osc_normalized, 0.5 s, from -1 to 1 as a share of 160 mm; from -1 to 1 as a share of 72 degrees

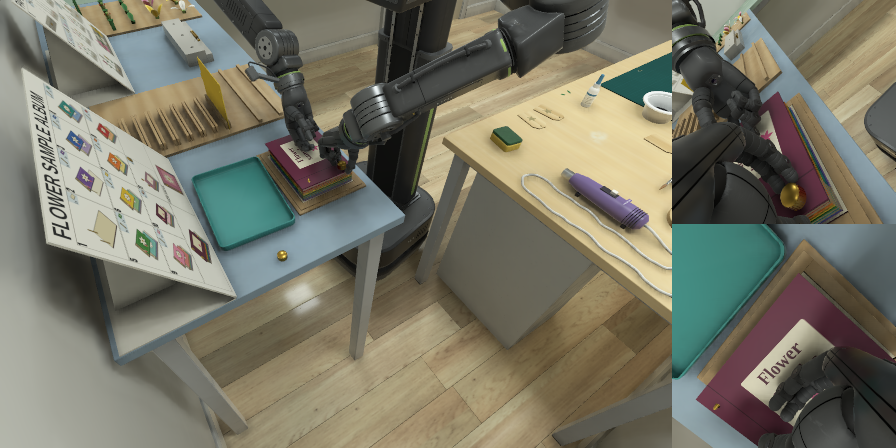R 448 167 885, 22 95 -22, -5 -21 -98, 18, tips 13 24 105, 20 55 105, 5 55 105, -8 34 56, -18 33 50. L 425 247 860, 0 1 -100, 7 100 1, 26, tips 12 -20 104, 20 -58 106, 5 -59 105, -9 -34 55, -18 -32 50. Base. Camera 836 664 1368, -44 -46 -77, -73 68 1

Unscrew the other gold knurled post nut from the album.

[0.000, 0.000, 0.000, 0.000, 0.000, 0.000, 0.44, 0.000, 0.000, 0.000, 0.000, 0.000, 0.000, 0.000, 0.000, 0.000, 0.000, 0.000, 0.000, 0.000, 0.000, 0.000, 0.010, -0.005, -0.003, -0.001, -0.003, -0.675, 0.65, 0.003, -0.031, 0.001, -0.001, 0.037, 0.000, 0.000, 0.047, 0.000, 0.000, 0.000, 0.000, 0.000, 0.000, 0.000, 0.000, 0.000, 0.000]
